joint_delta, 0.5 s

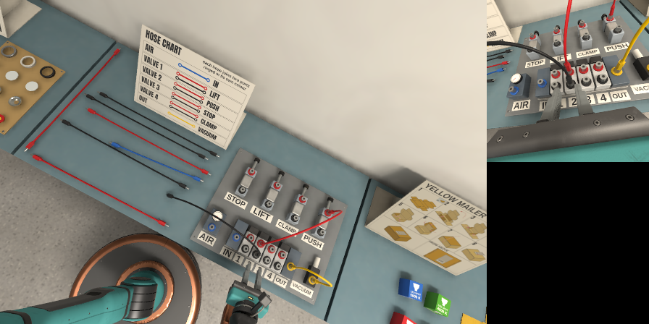R joints 52 -25 128 53 68 90, 429 -209 120, 72 26 -64, 34 -94 0, 27. Base. Camera 369 -26 961, 33 9 -94, 68 -72 17

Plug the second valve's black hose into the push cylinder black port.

R448422454389580269500 B500500500
